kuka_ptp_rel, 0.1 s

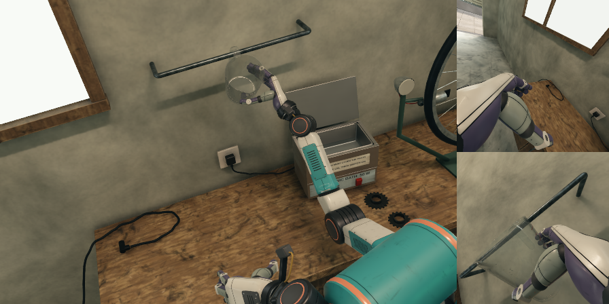R joints 54 33 26 77 53 -25 25, 645 -594 505, 96 24 17, 11 -82 56, 93, tips 14 -12 121, 21 109 115, 3 108 123, -13 106 119, -29 101 99. L joints 102 30 -48 141 71 -111 153, 369 -1 450, 37 -74 -56, -84 -52 13, 93, tips 15 10 122, 21 -103 119, 4 -105 123, -13 -106 119, -28 -101 98. Torso joints 413. Camera 43 441 1220, 45 -63 -63, -88 -46 -16

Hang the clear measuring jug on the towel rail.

R: SET_ring({ring_x 0.0, ring_y 1.5, ring_z -1.2})
